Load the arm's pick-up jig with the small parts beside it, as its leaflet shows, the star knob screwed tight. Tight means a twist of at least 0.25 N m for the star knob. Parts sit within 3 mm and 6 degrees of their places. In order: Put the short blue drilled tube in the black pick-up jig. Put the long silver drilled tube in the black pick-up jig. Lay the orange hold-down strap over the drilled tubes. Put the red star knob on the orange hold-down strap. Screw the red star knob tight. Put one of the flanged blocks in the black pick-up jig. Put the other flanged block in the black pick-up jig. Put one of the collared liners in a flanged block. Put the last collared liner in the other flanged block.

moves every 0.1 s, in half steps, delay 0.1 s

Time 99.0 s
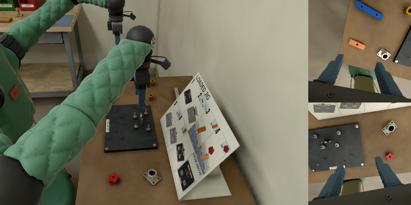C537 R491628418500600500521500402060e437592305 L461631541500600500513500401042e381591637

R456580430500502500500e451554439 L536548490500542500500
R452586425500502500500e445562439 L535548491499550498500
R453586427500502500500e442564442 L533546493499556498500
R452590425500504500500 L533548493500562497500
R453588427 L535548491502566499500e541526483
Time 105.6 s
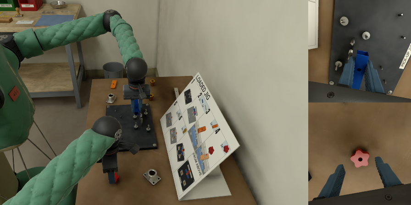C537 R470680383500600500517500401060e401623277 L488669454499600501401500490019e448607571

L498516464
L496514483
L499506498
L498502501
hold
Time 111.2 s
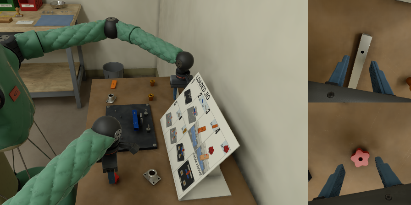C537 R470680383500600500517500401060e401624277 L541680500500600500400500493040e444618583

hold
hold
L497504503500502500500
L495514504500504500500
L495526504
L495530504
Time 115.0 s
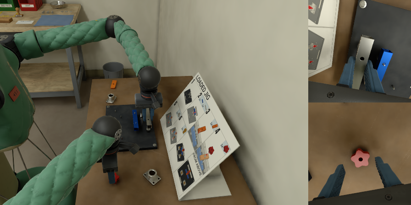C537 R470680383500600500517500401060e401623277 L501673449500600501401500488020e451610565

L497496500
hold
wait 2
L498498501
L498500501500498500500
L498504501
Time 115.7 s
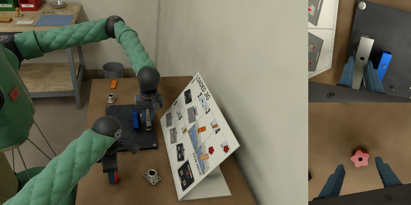C537 R470680383500600500517500401060e401623277 L501673448500600500401500488020e451610565

L498506501
L498506501
L498506501
L498506501
L497506503
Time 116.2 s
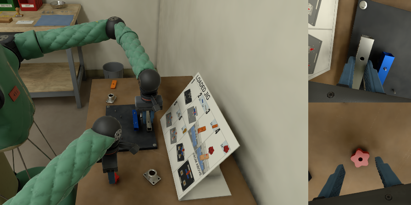C537 R470680383500600500517500401060e401623277 L501676448500600500401500487020e452612564

L497506503
L497506503
L498506501
L498508501
L497508503
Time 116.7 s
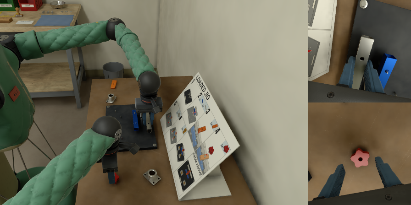C537 R470680383500600500517500401060e401623277 L501678448500600500401500487020e452613565

L497506503
L498506501
L498508501e503506492
hold
hold
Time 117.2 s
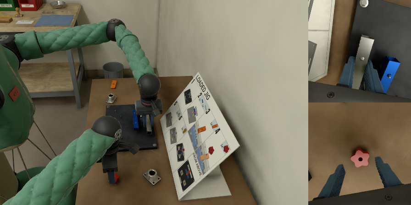C537 R470680383500600500517500401060e401623277 L501681448500600500401500487020e452614565

L497498503
hold
hold
L498498501500500500510
L498498501500500500509
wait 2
L496490501
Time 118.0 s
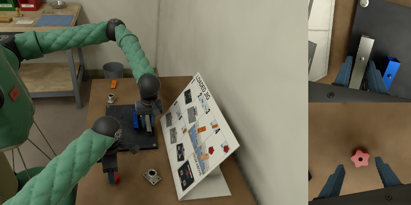C537 R470680383500600500517500401060e401623277 L501681448500600500401500487029e452614564

L496478501
L494460505499498498540
L492444512499496498540
L480440533500490500540
L463452561500482500540e476476549
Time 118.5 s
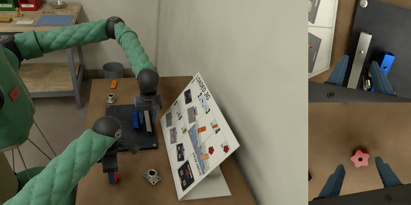C537 R470680383500600500517500401060e401623277 L501674449501600500401501485054e451611566

L451468590500472500528e461478581
L442484605498466501500e453490593
L438492612498460501500
L435498611500456503500
L435500611501452502500e438502593
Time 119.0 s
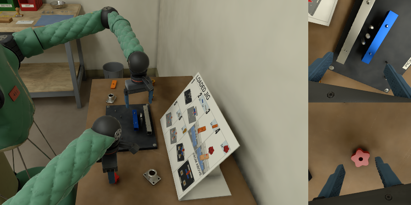C537 R470680383500600500517500401060e401623277 L487667475501600499410501457100e436605594

L436500610501450502500e429498595
L436498613500448500500e422500593
L436498610498448501500e418504589
L438498612500448503500e414506584
L438498612501448502500e409508581
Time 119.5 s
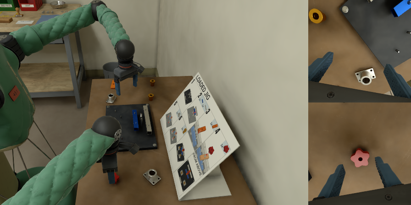C537 R470680383500600500517500401060e401624277 L471667504501600499439500421100e413604620

L438500609501450502500e403508578
L438500612500452500500
L438514606500456500500
L444534598500460500500
L458550573500466503500e430532541
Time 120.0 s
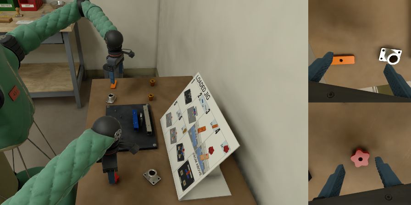C537 R470680383500600500517500401060e401624277 L455669532501600500478500402100e384610641

L474558546500474503500
L487552522501482502500
L494536508500490500500
L497520503
L497506503502498499500
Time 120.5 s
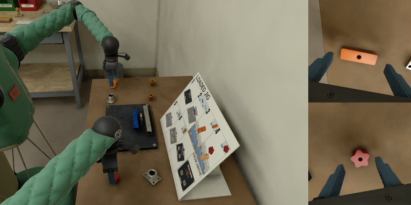C537 R470680383500600500517500401060e401624277 L450682541500600499497499400100e378615644

L497500503
L498498501500500500500
hold
hold
hold
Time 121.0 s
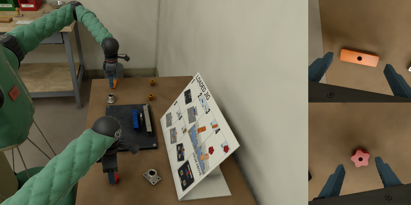C537 R470680383500600500517500401060e401624277 L450683541500600500497500400100e378615644

L498510501500496500500
L498522501500494500500
L498524501
L497520503
hold
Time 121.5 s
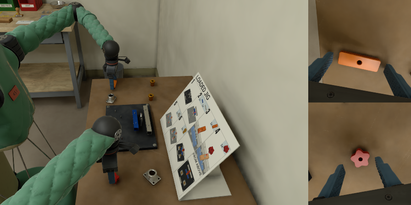C537 R470680383500600500517500401060e401624277 L450688541500600500500500400100e379618644

hold
L498498501
L498498501500500500460
L498498501500500500460
L497498500500500500460
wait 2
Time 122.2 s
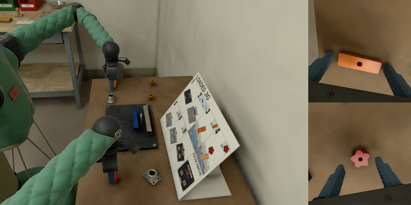C537 R470680383500600500517500401060e401624277 L450688541500600500500500400100e379618644

hold
L498498501499500498460
L498498501499500498490
L498498501500500500490
L498498501500500500490
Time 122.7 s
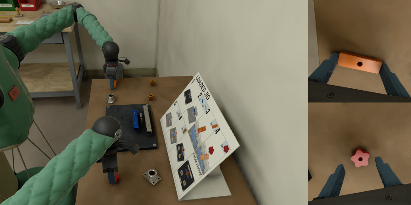C537 R470680383500600500517500401060e401624277 L450688541500600500500500400080e379618644

hold
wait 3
L497486503
L498470501e502486499
L502448496500504500500e509470492
L505430485500512500500
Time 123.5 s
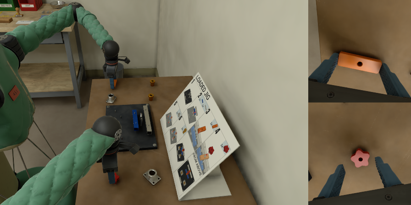C537 R470680383500600500517500401060e401624277 L450685541500600500499500400080e379615644

L517424464500522500500
L529432441500530500500
L542454417500538500500
L550474402500544500500e609478433
L552486395500550500500e615484419
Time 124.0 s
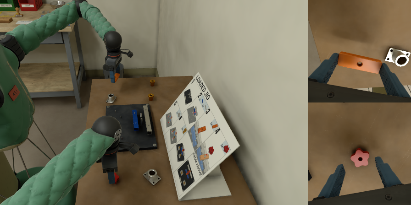C537 R470680383500600500517500401060e401624277 L458669526500600500473500404080e398607633

L551490396499552498500e607494419
L551492396499556498500e601498416
L552490395499558498500e599500410
L554490393499558498500e595504405
L555492395499558498500e588506403
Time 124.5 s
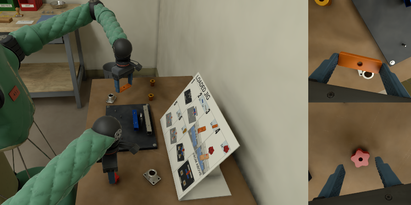C537 R470680383500600500517500401060e401624277 L472667498500600500430500428080e423605610

L554494393500556497500e583506400
L552492395500554497500e577510397
L552490398499548498500e570512398
L548494406499542498500e560510404
L542498420499536498500
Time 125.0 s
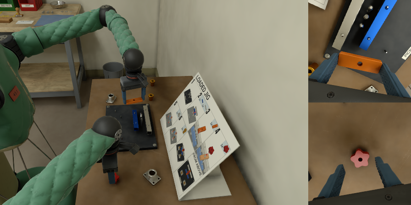C537 R470680383500600500517500401060e401624277 L485666472500600500406500465080e439605590

L530502440499528498500
L518504463500516500500
L510504481500508500500
L503502495
L499498498
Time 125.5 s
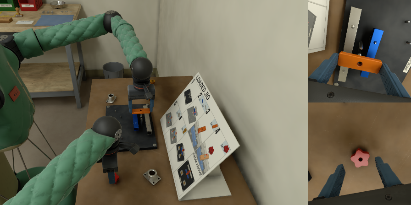C537 R470680383500600500517500401060e401623277 L493668457500600500401500487080e447607575

hold
hold
hold
L498500501
L498504501500500497500
L497506500
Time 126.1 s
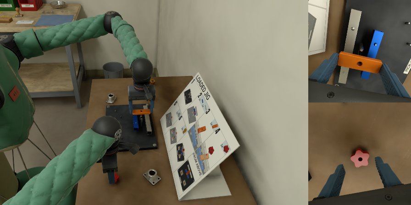C537 R470680383500600500517500401060e401623277 L494668457500600500401500487080e447608575

L497506500
L498506501500498500500
L498508501
L498510501
L497510500
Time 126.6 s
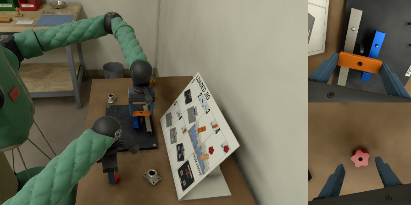C537 R470680383500600500517500401060e401623277 L493671457501600501401501486080e447609574

L497508500
L498506501
L498506501
L498506501
L497508500e505506490
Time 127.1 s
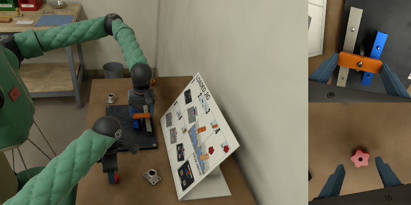C537 R470680383500600500517500401060e401623277 L493674457500600500401501486080e448611574

L497508500
L497504500
hold
hold
L498496501
hold
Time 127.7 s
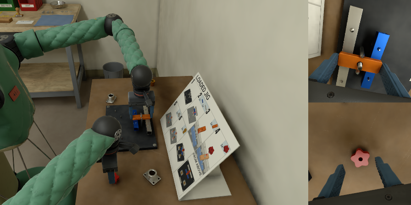C537 R470680383500600500517500401060e401624277 L493676457500600500401500486080e448611574

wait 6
R500504500498502501500 L497496503500500500510
R504512499
R504520499499502498500
R502524499
R497520500500502500500 L497498500
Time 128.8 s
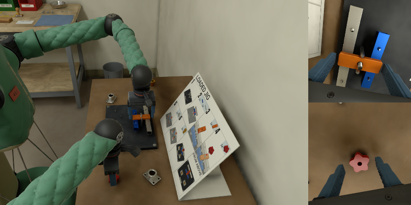C537 R471684382500600500515500401060e402624277 L493676457500600500401500486090e447611575

R497514500500502500460 L497496500
R498504501500500500460 L498490501
R497500503500500500460 L498482501
R497496503500500500461 L497478500
L497478500
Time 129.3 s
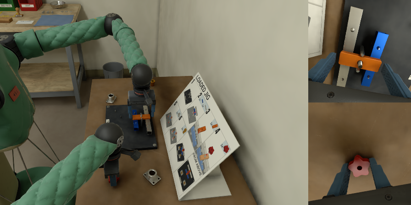C537 R471687382500600500515500401039e402624277 L493673457500600500401500486090e447610574

hold
hold
hold
hold
hold
R498484501 L492486507499500498465
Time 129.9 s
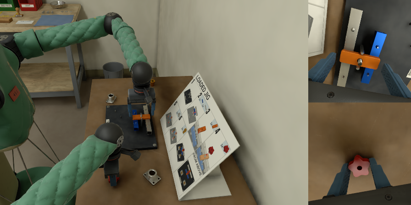C537 R471687382500600500515500401039e402624277 L494672457500600500401500486090e447609574

R497470503 L486476515
R498450507500496500500 L469472535500502500500
R502434514500492500500 L450478556500504500500e475494548
R508426538499486498500 L435486577500506500500e460496574
R514430562500480500500 L425494588500506500500e453502583
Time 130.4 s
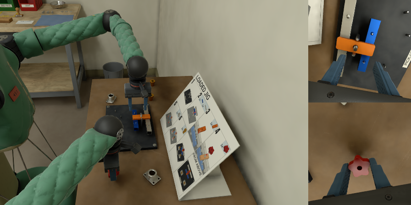C537 R471678383500600500517500402039e403623278 L488668463501600500401501488055e443607582

R523448588500474500500 L421502592500506500500e447508585
R529470602500470500500e604440566 L424504589501506502500e444510582
R531484610500466500500e610440579 L422504590500508503500e437512586
R530488611500464500500e606448583 L424504586500508503500e436514579
R530490614502462499500e604458590 L424510584500506500500e433518576
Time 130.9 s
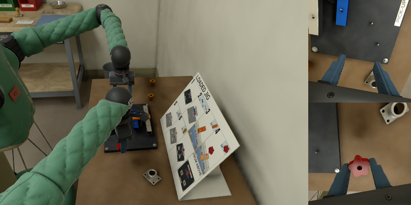C537 R479666408500600499544500410039e431606296 L467668489501600500400501494055e424608610

R530490614502462499500e599462594 L430516576500506500500e434524570
R530490611502464499500e591468596 L446526560501506502500e449524551
R531490613502464499500e587474602 L461532544501504502500
R531492610502466499500e580480600 L478528524
R526494601502470499500e571484598 L489520509
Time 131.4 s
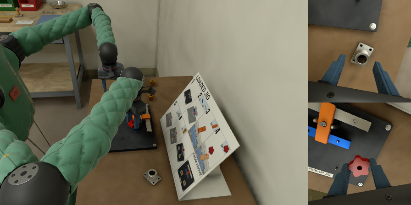C537 R488665438500600500571500430039e454597320 L453675505501600500400501499055e411612624

R522498584500476500500 L494510502
R516500565500482500500
R510502542502490499500 L497496500500502500500
R504504523502496499500
R499504508502498499500 L499498498500500500500
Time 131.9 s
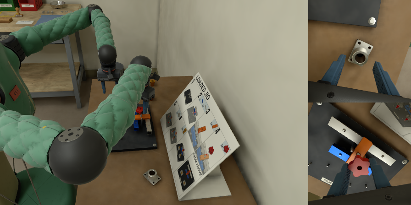C537 R493665456500600500582500443039e463595335 L452677506501600500400501500055e411613624

L499498498
R498498501
hold
hold
hold
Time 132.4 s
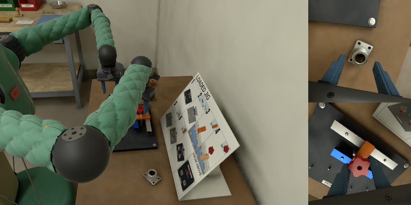C537 R493666457500600500582500443039e463596335 L452677505500600500400500499055e411613624

hold
hold
R497496497
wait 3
R498500501
R498502501
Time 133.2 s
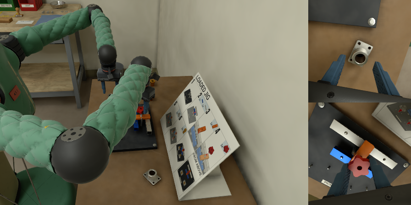C537 R493666457500600500582500443039e463596335 L452677505500600500400500499055e411613624

R498502501
R498502501498500501500
R498504501
R498506501
R497508500
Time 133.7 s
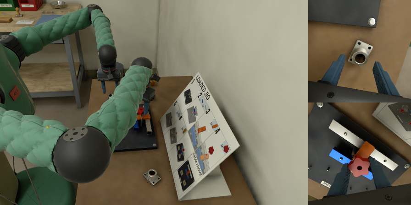C537 R493668457500600500582500443039e464596335 L452677505500600500400500499055e411613624

R497508500
R497508500
R498508501
R498504501
hold
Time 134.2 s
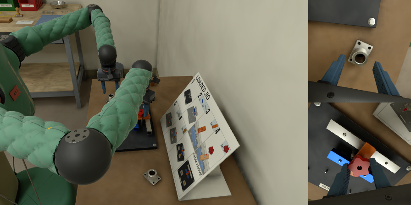C537 R493670457500600500582500443039e464598335 L452677505500600500400500499055e411613624

R498500501
Re505500509
hold
hold
R498500501500546500500
R498500501502590499500e502492509 L499498498
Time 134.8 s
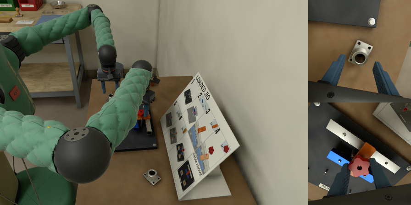C537 R493670457500600500581500441039e464597335 L452677505500600500400500499055e411613624

R498500501500610497500
R498500501499614498500e503486513
R498500501500612500500
R498500501500610500500e503486513
R498500501500610500500
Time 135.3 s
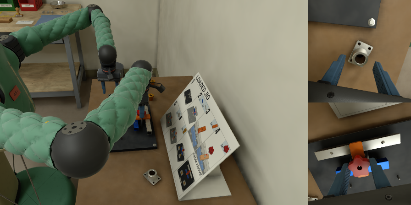C537 R493670457500600500494500400039e463592336 L452677505500600500400500499055e411613624

R498500501500612500500e503484516
R498500501500612500500
R498500501500610500500e502484514
R498500501500612500500
R498500501500612500500e502482514
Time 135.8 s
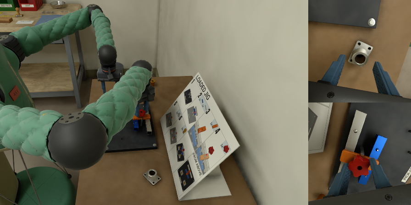C537 R493670457500600500412500453039e462586338 L452677505500600500400500499055e411613624

R498500501500610500500
R498500501500610500500e502482517
R497500500500614500500
R497500500500612500500e502480517
R497500500500610500500
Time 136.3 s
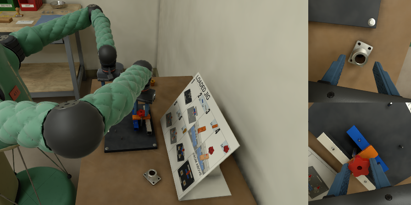C537 R493671457500600500409500542039e461582339 L452677505500600500400500499055e411613624

R498500501499612498500e501476520
R498500501499616498500
R498500501500616500500e498474523
R497500500500616500500
R497500500499616498500
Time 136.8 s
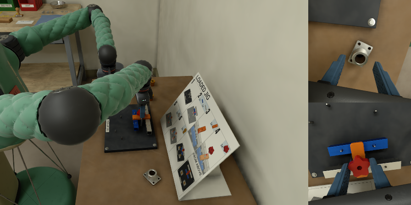C537 R493671457500600500501500600039e458572343 L452677505500600500400500499055e411613624

R497500500499616498500e498468528
R498500501499616498500
R498500501500616500500e496464532
R498500501500608500512
R498500501499570498500
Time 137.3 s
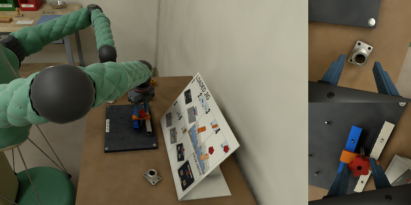C537 R493671457500600500588500548039e455562348 L452677505500600500400500499055e411613624

R498500501499526498500
hold
R496494498500492500500
R496494498500452500500
R497496500500408500500
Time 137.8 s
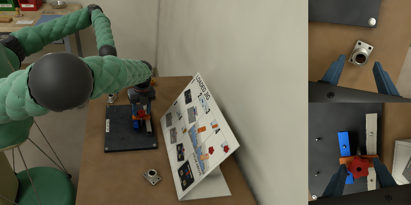C537 R493671457500600500595500531051e455561349 L452677505500600500400500499055e411613624

R500498500500386500500e522548489
R499500498500386500500
R497498500500382500500e518542487
R497496500500384500500
R497496500500382500500e518540493
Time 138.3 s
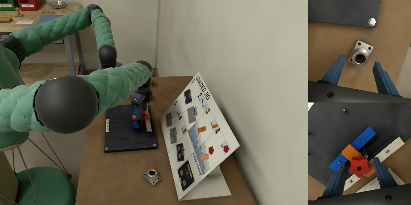C537 R493671457500600500519500598051e458572343 L452677505500600500400500499055e411613624

R497498500500382500500
R497498500500386500500e516536497
R498498501500386500500
R498498501500388500500e514530501
R497498500500390500500
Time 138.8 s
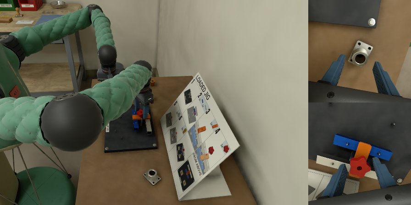C537 R493671457500600500424500565051e460580340 L452677505500600500400500499055e411613624

R497496500500388500500
R499498498500388500500e513532500
R498498501500390500500
R498496501500388500500e511526501
R497496500500390500500
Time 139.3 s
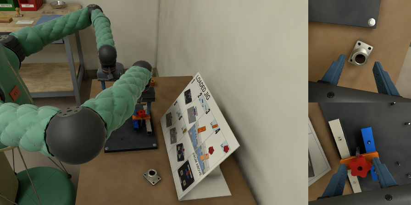C537 R493671457500600500405500469051e462587338 L452677505500600500400500499055e411613624

R497498500500390500500e511526504
R497498500500388500500
R498498501500388500500e511524504
R498496501500390500500
R498496501499388498500e511522507
